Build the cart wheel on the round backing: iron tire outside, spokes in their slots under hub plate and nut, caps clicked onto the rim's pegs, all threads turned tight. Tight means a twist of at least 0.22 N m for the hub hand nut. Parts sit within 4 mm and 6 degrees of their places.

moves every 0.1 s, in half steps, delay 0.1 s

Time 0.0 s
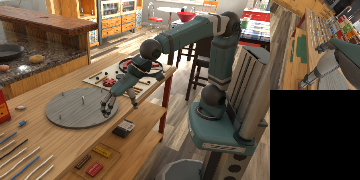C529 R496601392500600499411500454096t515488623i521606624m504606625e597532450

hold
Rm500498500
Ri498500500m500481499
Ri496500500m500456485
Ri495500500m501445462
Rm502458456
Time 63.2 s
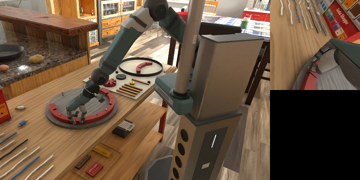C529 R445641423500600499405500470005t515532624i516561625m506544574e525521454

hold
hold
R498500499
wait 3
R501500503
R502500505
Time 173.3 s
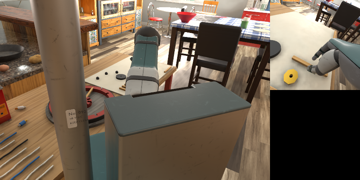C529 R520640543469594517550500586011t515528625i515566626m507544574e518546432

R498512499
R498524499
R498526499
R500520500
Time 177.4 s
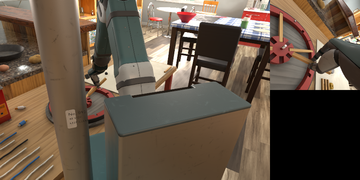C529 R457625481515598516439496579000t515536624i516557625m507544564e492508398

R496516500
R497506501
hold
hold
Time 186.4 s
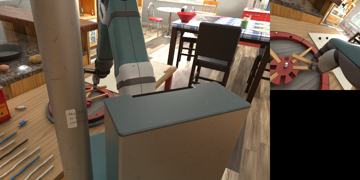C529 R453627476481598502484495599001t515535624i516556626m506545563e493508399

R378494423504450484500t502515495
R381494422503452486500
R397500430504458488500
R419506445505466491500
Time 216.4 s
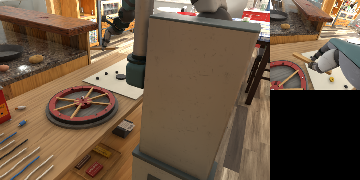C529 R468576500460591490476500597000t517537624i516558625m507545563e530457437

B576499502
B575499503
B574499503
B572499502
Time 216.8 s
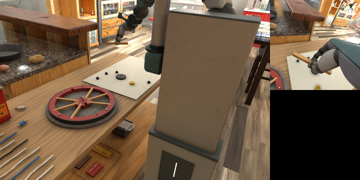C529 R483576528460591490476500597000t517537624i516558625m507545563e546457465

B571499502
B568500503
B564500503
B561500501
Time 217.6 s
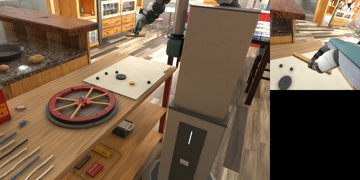C529 R509576574460591490476500597000t517537624i516558625m507545563e573457512

B538500500
B532500501
B526500501
B521500500
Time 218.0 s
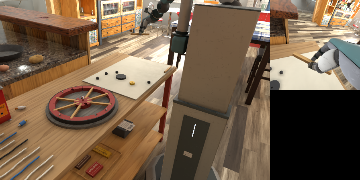C529 R517576587460591490476500597000t517537624i516558625m507545563e580457527

B515500500
B508500500
B503500500
B501500504
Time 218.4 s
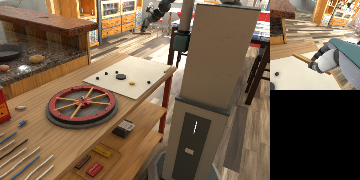C529 R519576591460591490475500597000t517537624i516558625m507545563e583457532

B501500513
B502500523
R500500500 B503500533
R499500497 B504500542
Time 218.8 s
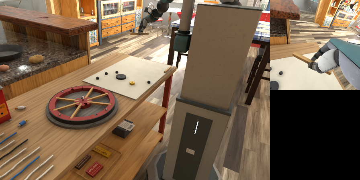C529 R514576587461591488471500596000t517537624i516558625m507545563e582457532

B504500550
B505500557
R498498499 B506500563
Rt500514495 B507500570
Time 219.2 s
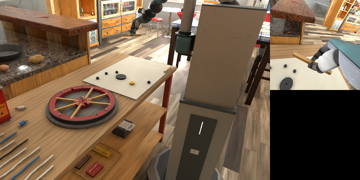C529 R500576573463591482457500590000t517537624i516558625m507545563e576457529

B507500575
R501500498 B507500579
B507500582
B508500584
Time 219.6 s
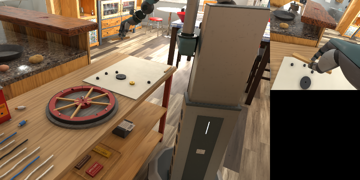C529 R484576549468591475438500578000t516537624i517558625m507545563e568457523

B508500586
R500500500 B508500587
B508500585
B508500583
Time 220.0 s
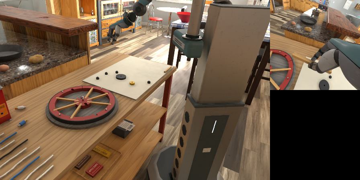C529 R471576515476591467419500558000t516537624i517558625m507545563e559457512

R500500500500500500500 B508500581
B507500577
B507500571
B506500566
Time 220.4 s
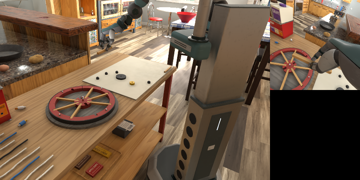C529 R469576486484591462408500539000t516537624i517558625m507545563e555457503

R502498501 B506500559
B505500552
B504500543
B503500535
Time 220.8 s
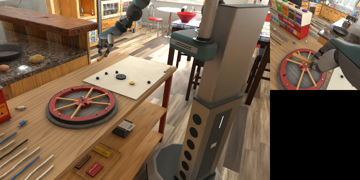C529 R470576468490591460403500525000t516537624i517558625m507545563e553457497

R500500500 B503500526
R501500503 B502500517
R500500504 B501500508
hold
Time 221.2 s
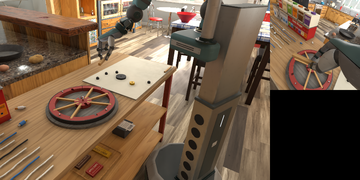C529 R472576459493591460402500519000t516537624i517558625m507545563e553457493

hold
hold
R495516497506492501500 B500500500
R489532492514482503500
R481552485522472505500
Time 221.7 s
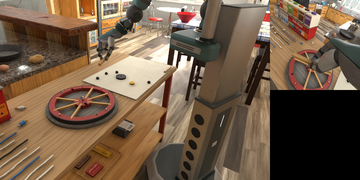C529 R472577459493592461401499517000t516537624i517558625m507545563e552458493

R475566480527466508500
R472578476534458509500
R470586475537454511500
R469592474537450511500
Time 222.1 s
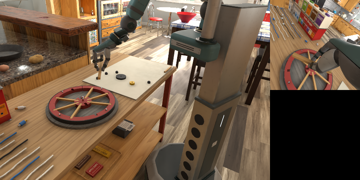C529 R467591456496598479401494491000t516537624i517558625m507545563e542467488

R470594472537450511500
R471592473537450511500
R472590476535452512500t502514495
R479578480528460511500
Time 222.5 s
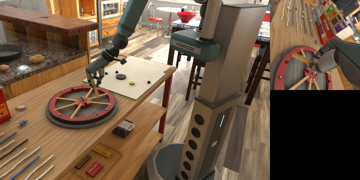C529 R460611451491600505411494455000t516537624i517558625m507545563e531484482

R485566485520472509500
R493546492511486506500
R499532497
R500518500500500500500
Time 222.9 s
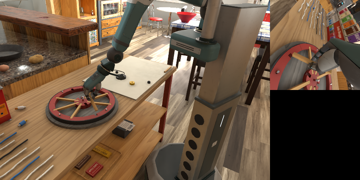C529 R456626448483597518423498436000t516537624i517558625m507545563e526499478

R500508500
hold
hold
hold
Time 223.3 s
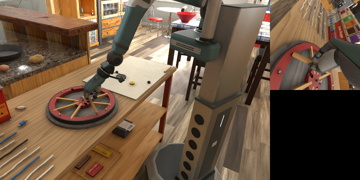C529 R456627448483597518423499436000t516537624i517558625m507545563e526500477

R499504502497504501500
R497510501495506502500
hold
R499504502
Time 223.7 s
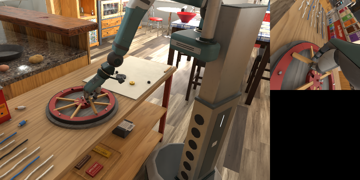C529 R456629448483597516422497438000t516537624i517558625m507545563e525501477

R499504502
R500508500
R499514502
R498520504
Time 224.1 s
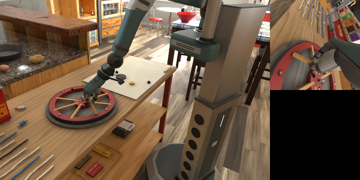C529 R456630448483597516422496438000t516537624i517558625m507545563e525502477

R496526507
R493526510502500501500
R493528508
R495524504
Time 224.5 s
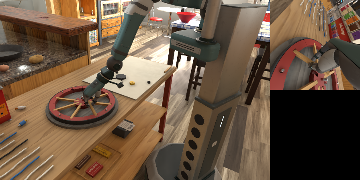C529 R455636450483597516422497438000t516537624i517558625m507545563e523506478

R501518503
R499508502
hold
hold
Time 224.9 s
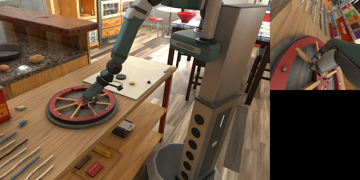C529 R454639450483597517422497438000t516537624i517558625m507545563e522510478

hold
R502502501499500502500
R502504501500500504500
R502506501
R502508501
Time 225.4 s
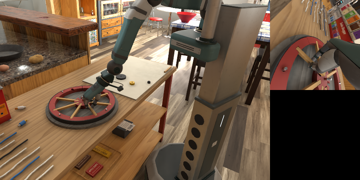C529 R454639450481597516422495438000t516537624i517558625m507545563e522510478

R500510500500500500500
R500510500
R500506500
hold
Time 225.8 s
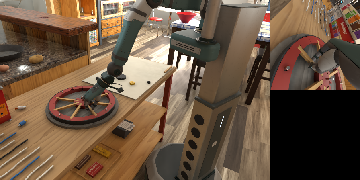C529 R454641450481597516422495438000t516537624i517558625m507545563e522512478

hold
Rt501511497i501489496
Rt500504499i500496499
Rt500499500i500501500
Rt500497500i500503500
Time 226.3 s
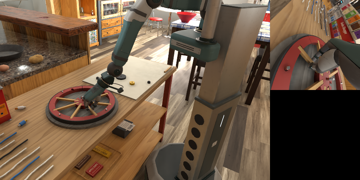C529 R454641450481597516422495438001t516536624i516558625m507545563e522512478

Rt500496500i500504500
hold
Rt500497500m500500502
Rm500499505
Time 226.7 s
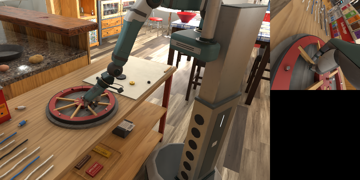C529 R454641450481597516422495438006t516532624i516562625m507545563e522513478

R500498500t499498500m500497506
R500482500i499501500m500500505
R503460504t499498500i499502500m500501504
R507440517500502500500m500501504
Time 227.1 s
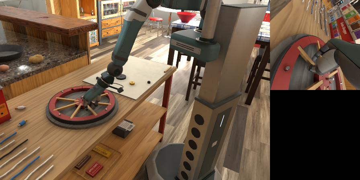C529 R454640450481597516422495438008t515530624i516563625m507543568e522511478

R515434540502504501500m500500502
R527452576504508502500t500499500m500500502
R539478605504512502500m500500502
R544494620504514502500
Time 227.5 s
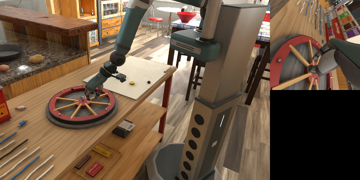C529 R457628459481596518420495440011t515529624i515565625m507544572e524498482

R545500622505516503500
R547500623505516503500m499500501
R549500624505518503500
R548500626507518504500
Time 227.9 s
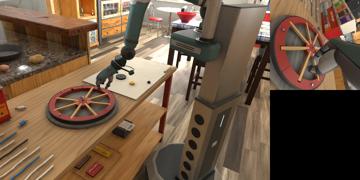C529 R467628484481596523414495449011t515528624i515565625m507544574e523493494

R546502625507518504500
R546500625507520504500
R546500625508522502500
R546500625508522502500
